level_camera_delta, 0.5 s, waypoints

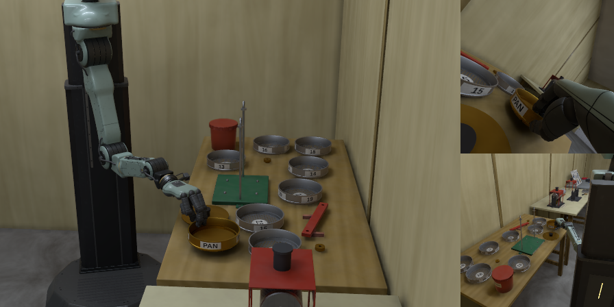R -101 934 1857, 34 82 -46, 49 -57 -66, 3, tips 19 45 148, 30 67 150, 9 68 149, -13 49 73. Base. Camera 985, 0 35 94, 100 0 0

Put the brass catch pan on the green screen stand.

R477462599499469499497t502519493i499492496m499491496r500501495 B500500500
